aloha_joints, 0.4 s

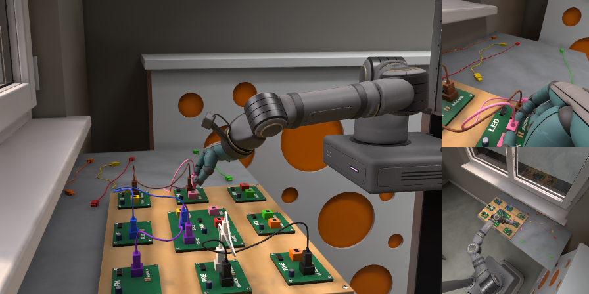R joints -78 90 -85 70 42 66 125, 563 224 853, 58 1 -82, -2 -100 -2, 4, tips 15 27 90, 15 49 92, 5 38 54. Torso joints 510. Base. Camera 660 1149 1133, -16 -96 -22, -99 16 -1
[-1.369, 1.574, -1.478, 1.223, 0.740, 1.145, 2.177, 0.04, 0.015, 0.027, 0.090, 0.015, 0.049, 0.092, 0.005, 0.038, 0.054, 0.510, 0.000, 0.000, 0.000]

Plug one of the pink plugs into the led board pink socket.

[-1.372, 1.580, -1.478, 1.230, 0.742, 1.128, 2.176, 0.00, 0.015, 0.030, 0.089, 0.016, 0.045, 0.089, 0.005, 0.038, 0.053, 0.510, 0.000, 0.000, 0.000]
